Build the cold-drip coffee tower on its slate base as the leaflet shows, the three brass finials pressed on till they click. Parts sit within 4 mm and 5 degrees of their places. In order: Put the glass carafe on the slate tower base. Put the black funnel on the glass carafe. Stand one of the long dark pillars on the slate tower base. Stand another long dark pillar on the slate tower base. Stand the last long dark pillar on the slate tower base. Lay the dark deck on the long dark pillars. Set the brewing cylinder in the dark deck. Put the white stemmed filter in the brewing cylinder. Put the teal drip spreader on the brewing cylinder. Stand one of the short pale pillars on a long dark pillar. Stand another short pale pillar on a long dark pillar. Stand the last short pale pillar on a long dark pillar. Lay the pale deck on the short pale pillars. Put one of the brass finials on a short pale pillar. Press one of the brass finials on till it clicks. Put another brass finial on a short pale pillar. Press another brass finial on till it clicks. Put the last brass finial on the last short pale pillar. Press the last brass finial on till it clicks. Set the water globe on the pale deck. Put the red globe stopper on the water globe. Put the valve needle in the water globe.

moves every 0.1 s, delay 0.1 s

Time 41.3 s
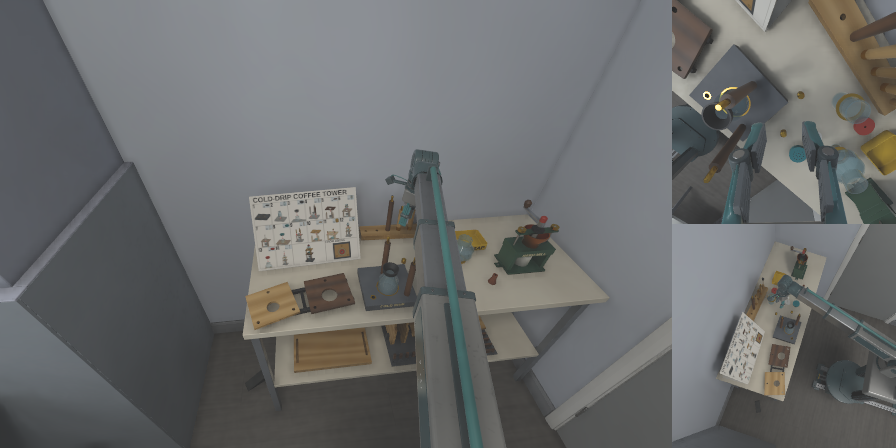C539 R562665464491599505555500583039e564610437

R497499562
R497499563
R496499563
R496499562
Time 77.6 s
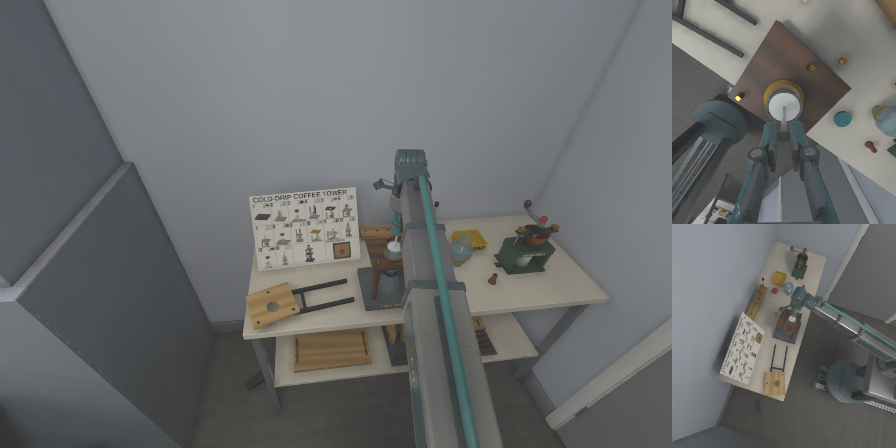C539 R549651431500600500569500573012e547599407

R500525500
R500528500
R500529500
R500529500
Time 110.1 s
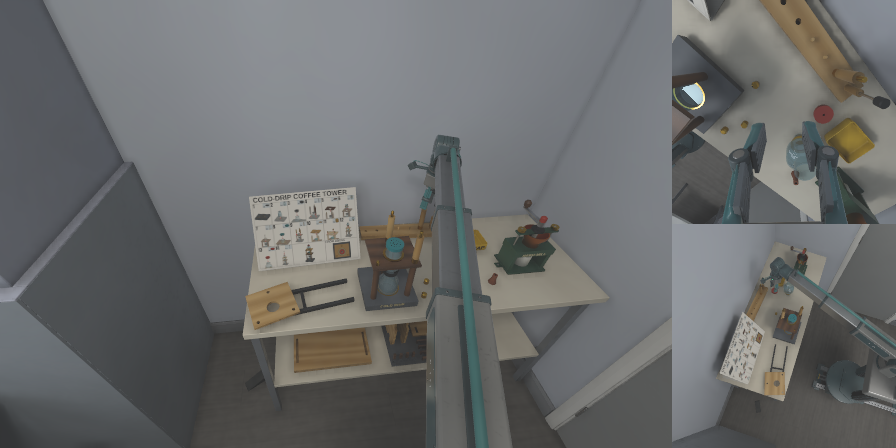C539 R586664486493600504558501581039e584609457

R519529554
R518528552501498500500
R516527549501498500500
R514524543
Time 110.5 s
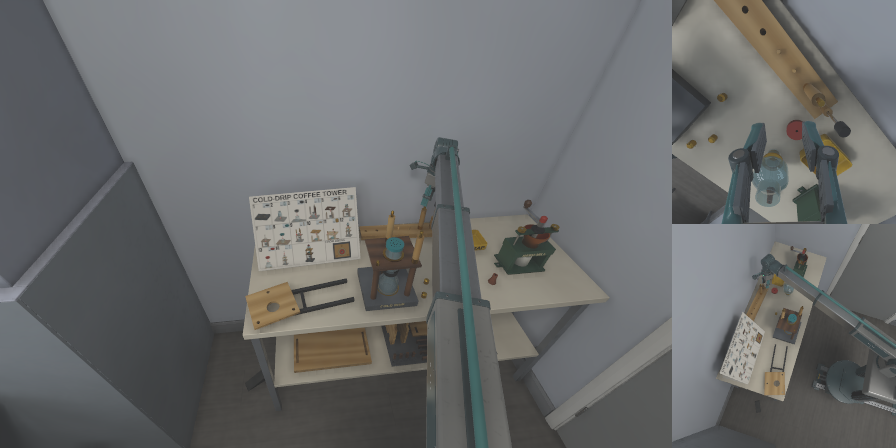C539 R593675505492600505556501583039e591618476

R511522531501499501500
R506518519
R503511508
hold
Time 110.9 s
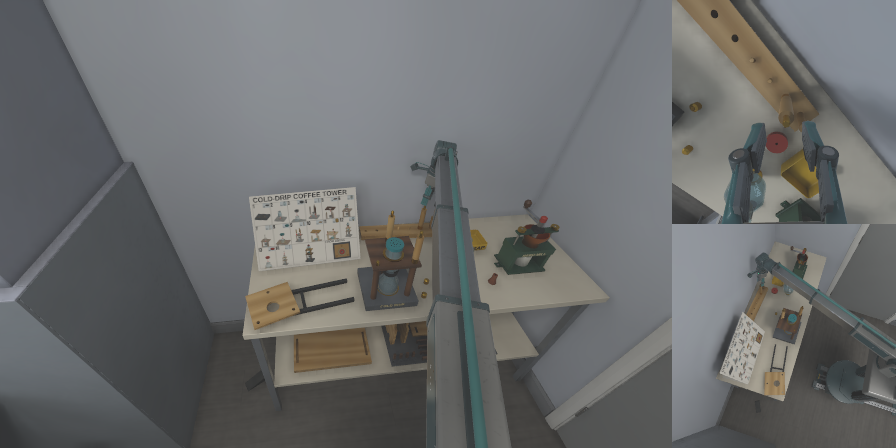C539 R597682516491599505555501583039e596625488

hold
hold
R500508500
R500516500
R500526500
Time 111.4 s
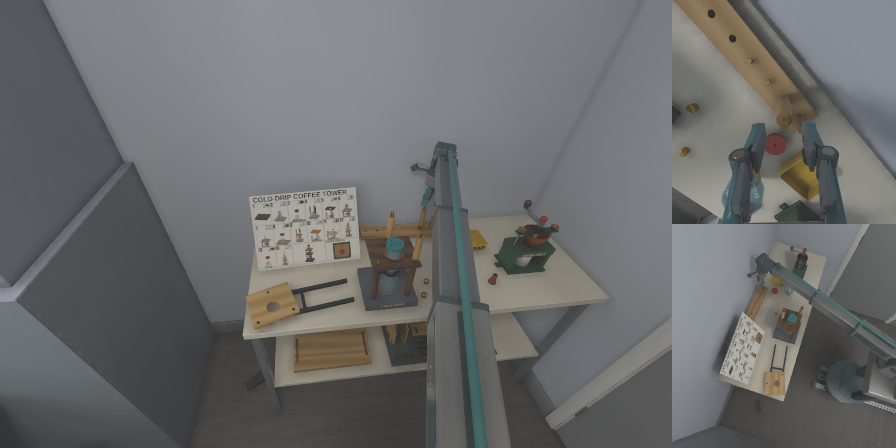C539 R597683516491599505555500583039e596627489

R500530500
R500531500
R500528500
R500523500
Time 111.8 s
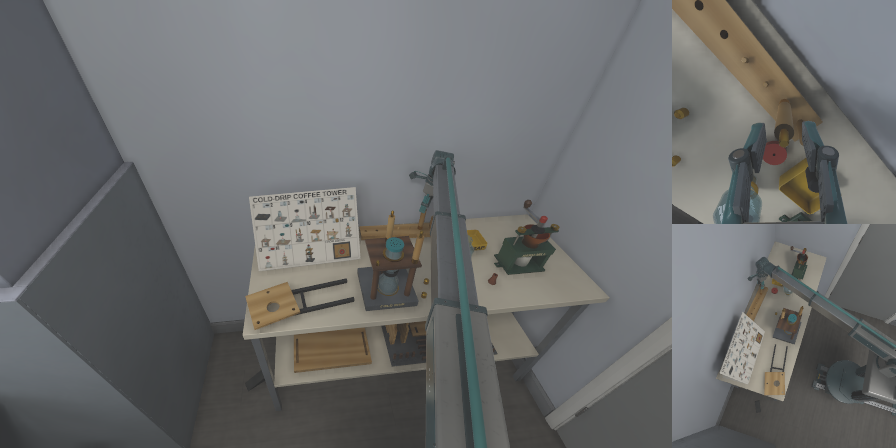C539 R597693516491599505555500583039e596636489

R500516500
R500509500
hold
hold
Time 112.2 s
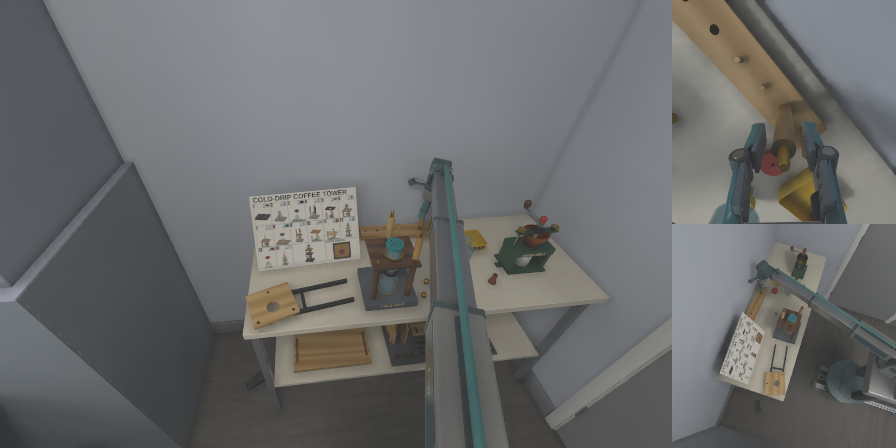C539 R597700516491599505555500583039e596642489

R500501499500500500472
hold
hold
hold
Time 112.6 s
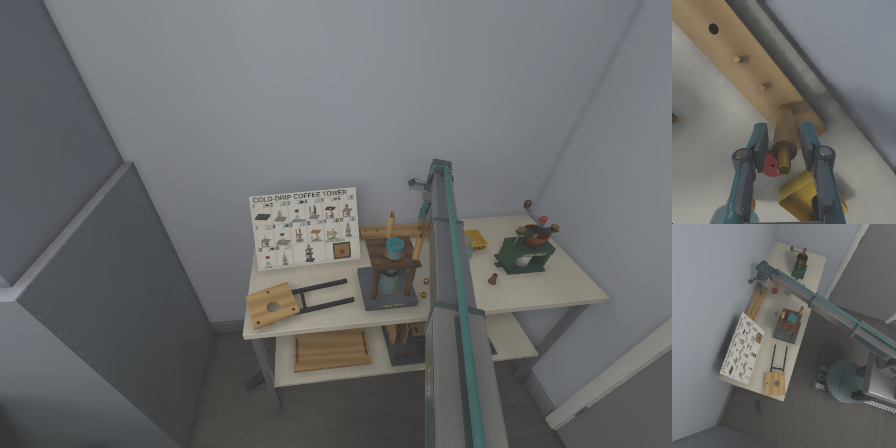C539 R597700516491599505555500583029e596642488

hold
hold
R500498500
R500491501
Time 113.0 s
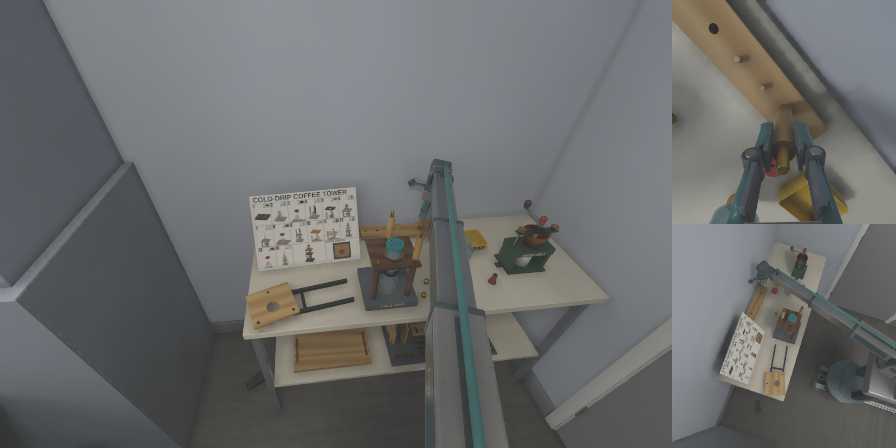C539 R597700516491599505555500583021e596642488

R500481500
R500472500
R500465499
R499454498
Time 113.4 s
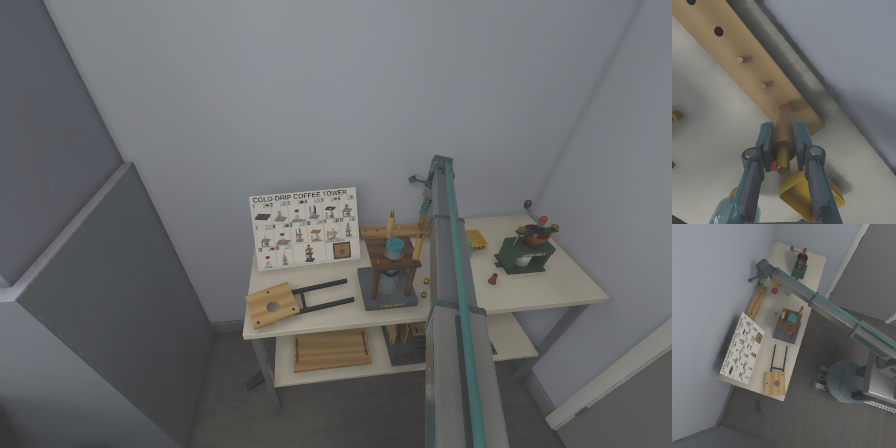C539 R597695516491599505555500583021e596638488

R499445495
R498439487
R497439478
R495444467
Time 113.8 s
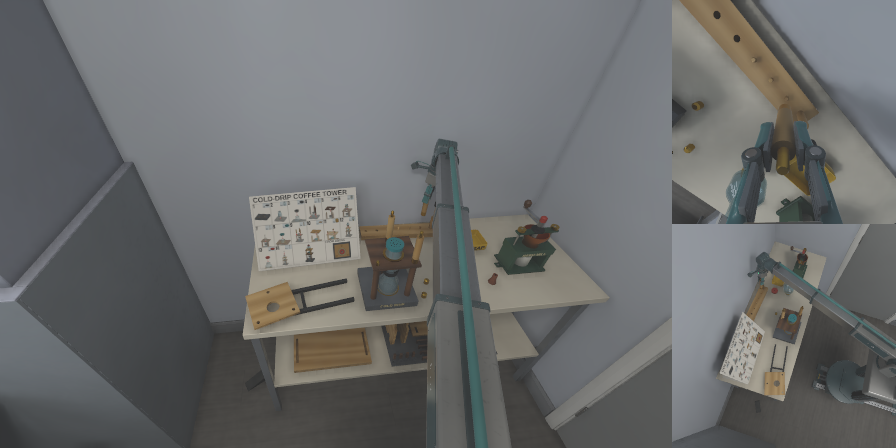C539 R597677514491599505555500583021e595621487

R494451458
R492460449
R491467443500500500500
R489474439
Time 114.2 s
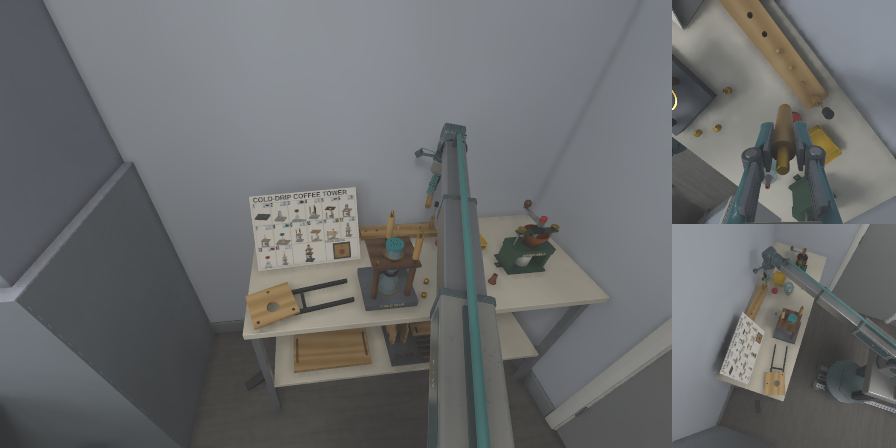C539 R594658500491599506555500583021e593605473

R487478438
R483481438
R479481440
R473481442
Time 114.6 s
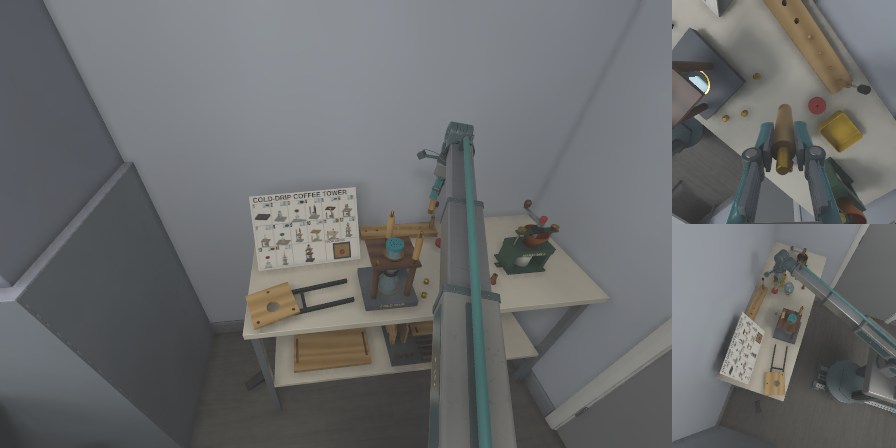C539 R590650478491599506555500583021e589597451

R468481445
R462481449
R458481451
R454481455
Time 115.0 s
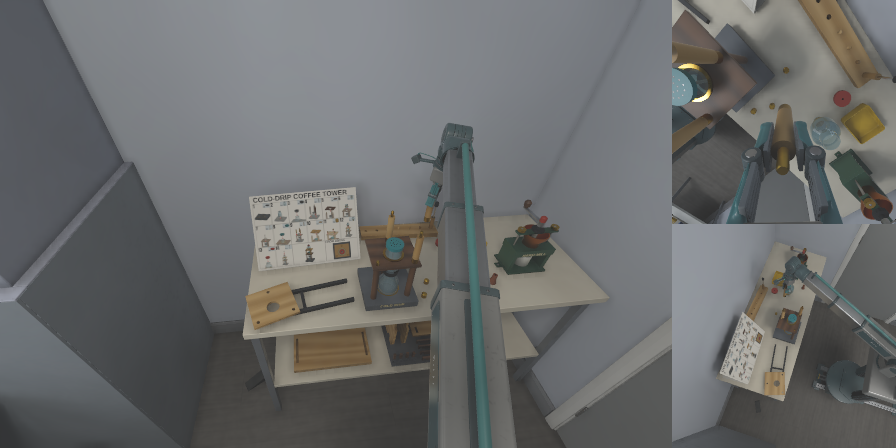C539 R579643458492599506555500583021e578592431

R452482457
R450483459
R450483459
R450485459
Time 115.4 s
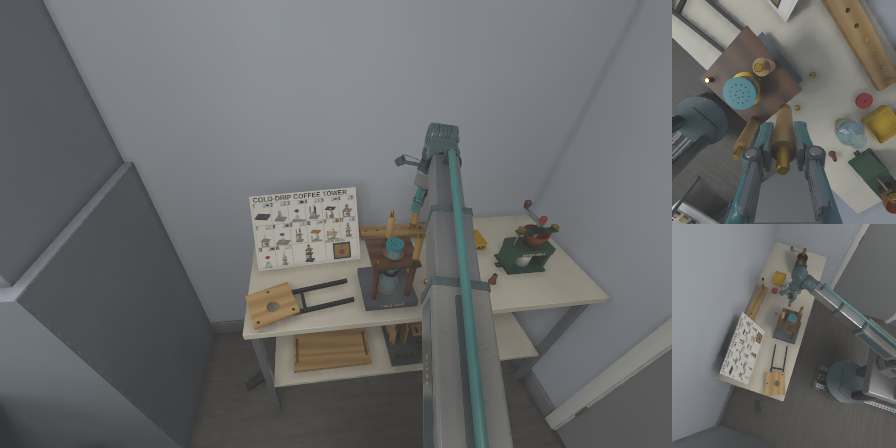C539 R562636442492599506555500583021e563586415

R450488459
R452500462
R457513466
R468530474
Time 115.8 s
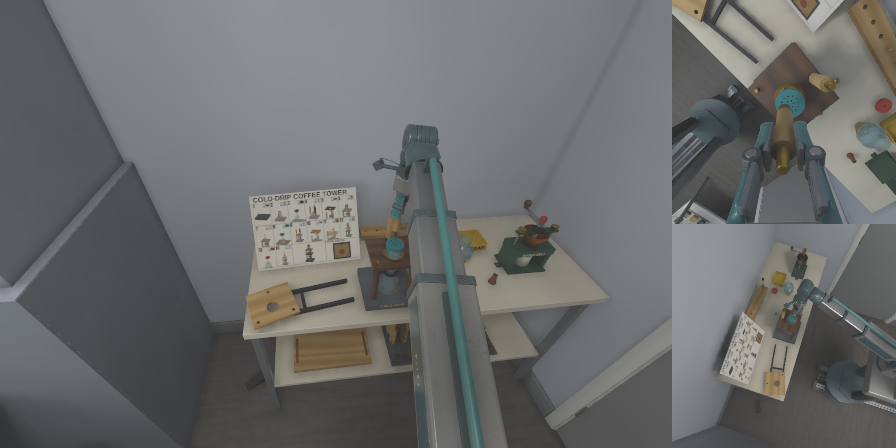C539 R544633427492599506555500583021e547584400

R478541482
R488540490
R495531495
R499518498
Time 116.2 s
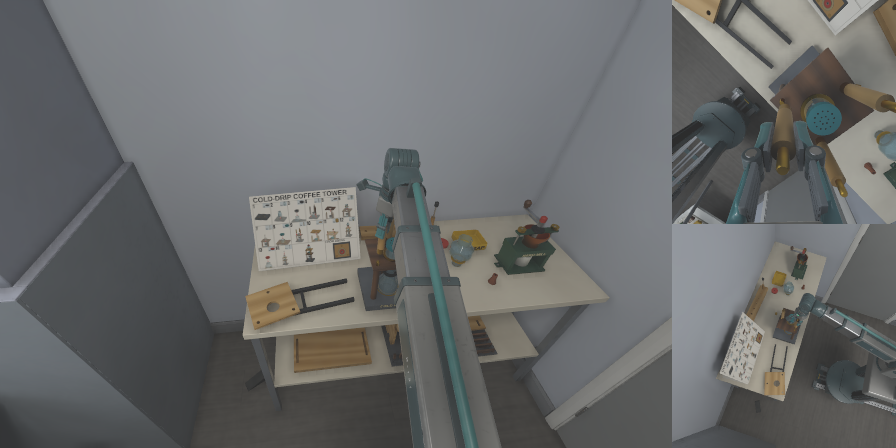C539 R535645420491599506555500583021e540594392

hold
R500502500
hold
hold
R500501500
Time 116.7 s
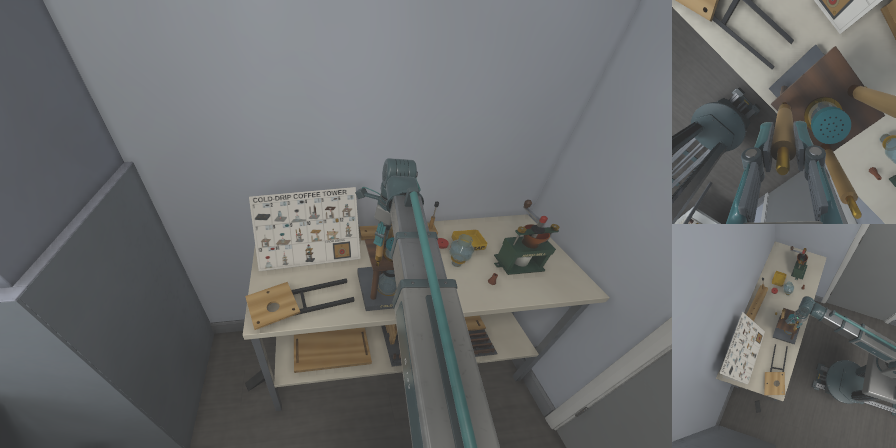C539 R534650419491599506555500583021e539598392

R500503499
R500505499
R500505499
R500505500
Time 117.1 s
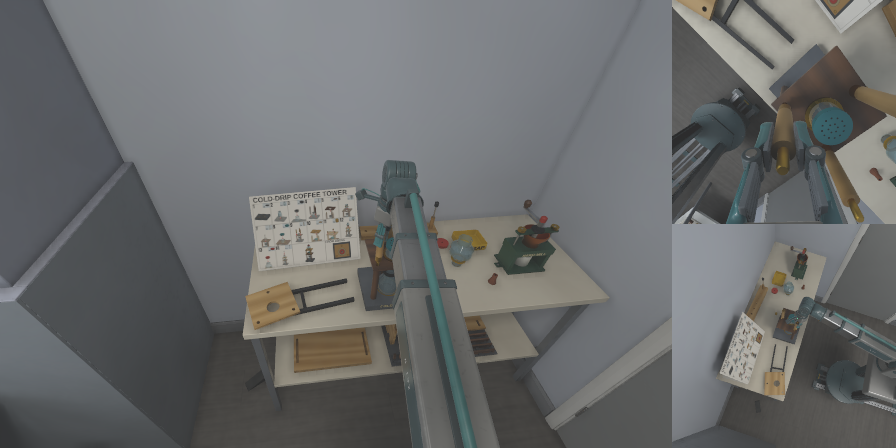C539 R534651419491599506555500583021e539599392

R500505500
R500506500
R500506500
R500506500
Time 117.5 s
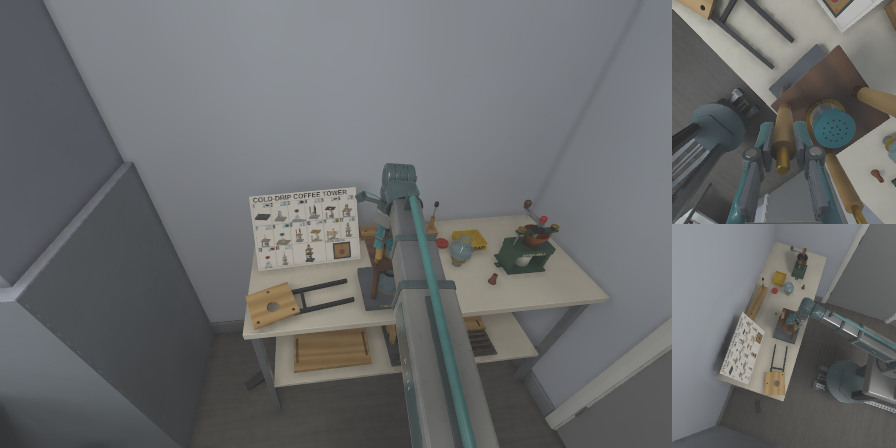C539 R534653419491599506555500583021e539601391

R500506500
R500506500
R500506500
R500506500
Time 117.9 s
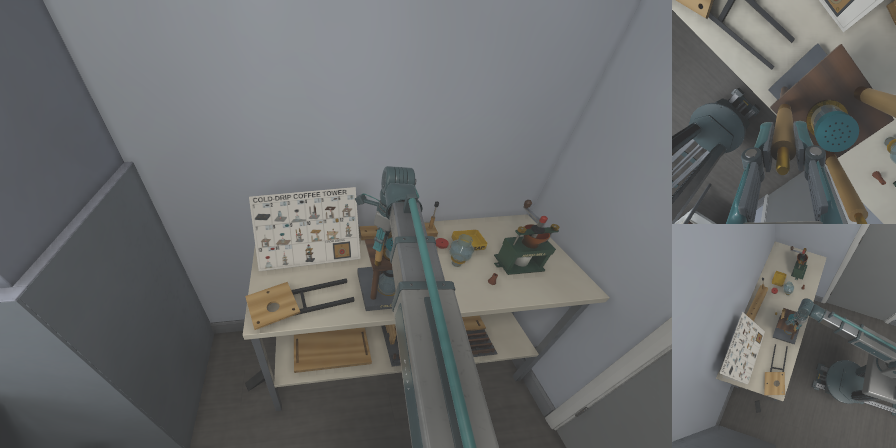C539 R534655419491599506555500583021e539603391

R500506500
R500504500
hold
hold
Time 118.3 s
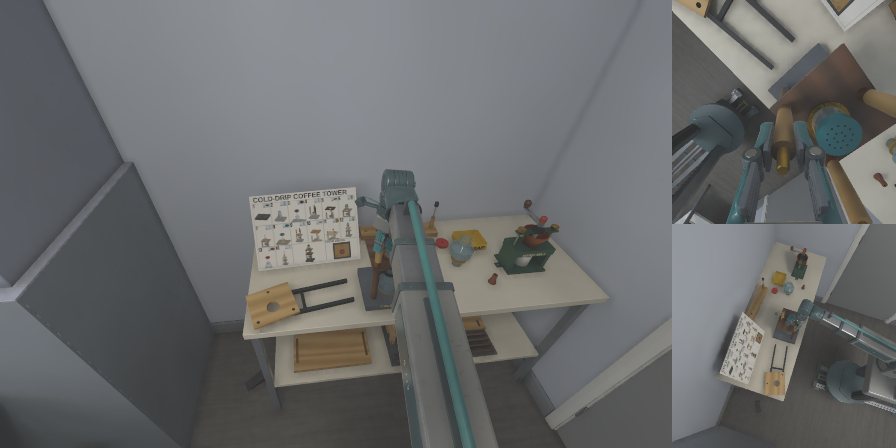C539 R534657419491599506555500583021e539605391

R500501500500500500515
hold
hold
hold
hold
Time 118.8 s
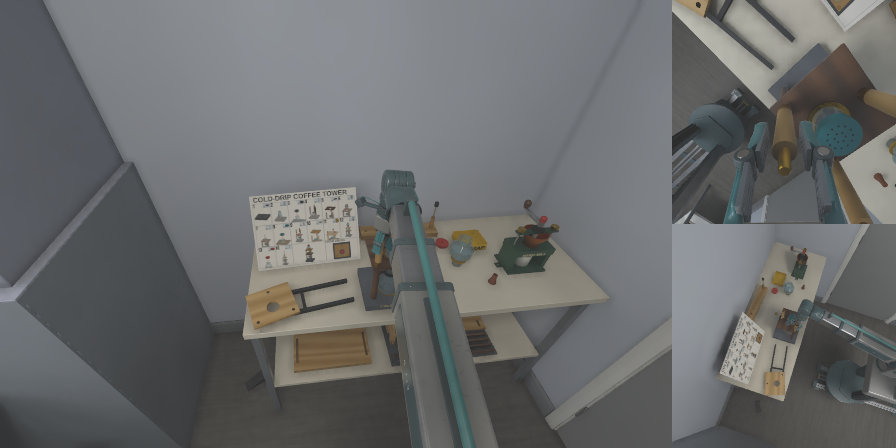C539 R534657419491599506555500583036e539605391

R500492500
R500482500
R500470500
R500463500
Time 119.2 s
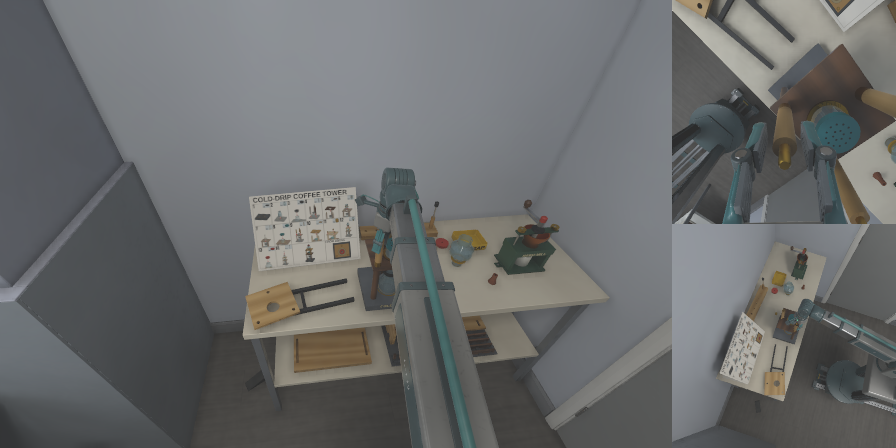C539 R534655419491599506555500583036e539603391

R499463500500498500500
R497470500500496500500
R489485499500493499500
R480502499499491499500
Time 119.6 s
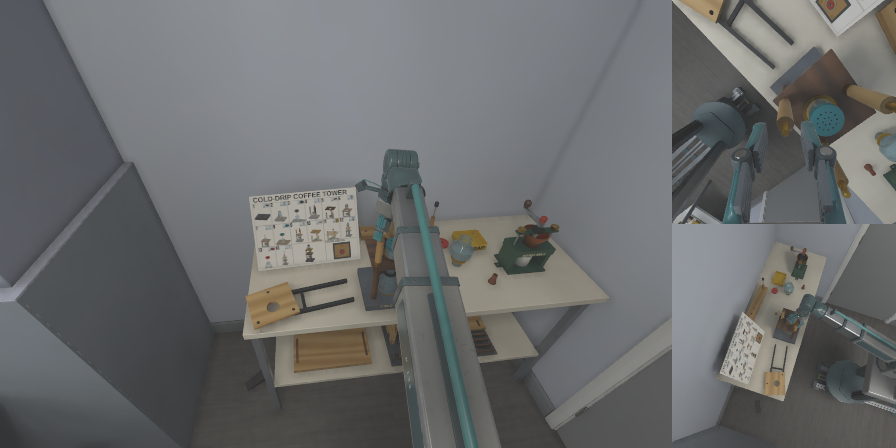C539 R534642419491599506553500585036e539592392

R468519499499487499500
R459530499499483499523
R452537498499479498500
R449539498500478498500
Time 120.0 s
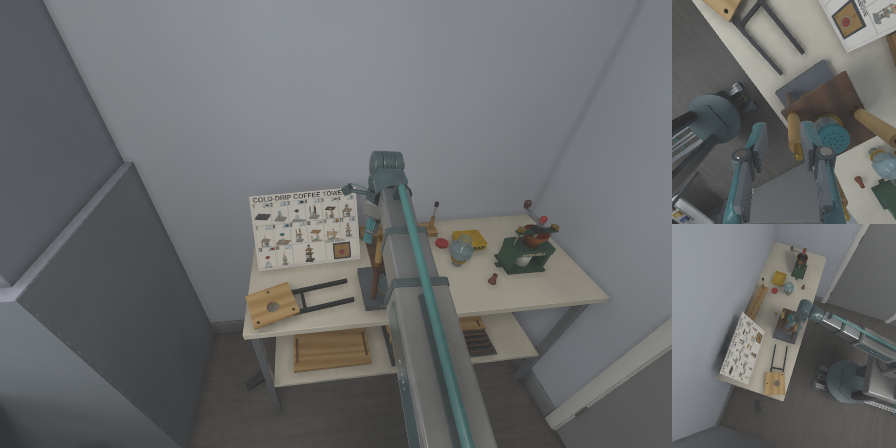C539 R524646419492600503540500592036e530596393

R448540497500478498500
R448540496500478498500
R448541495500477498500
R449542493500477498500
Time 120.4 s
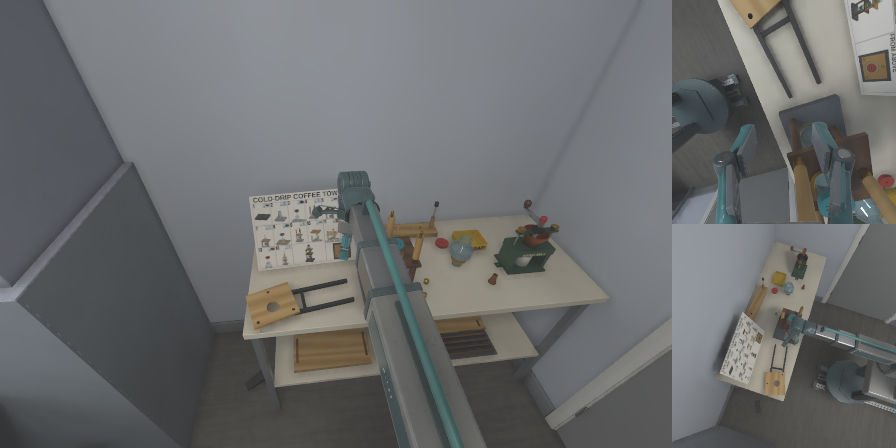C539 R505661418494600501514500599059e514608393

R450543491500480498500
R451543490500484499500
R452543488500487499500
R453544487500489500500
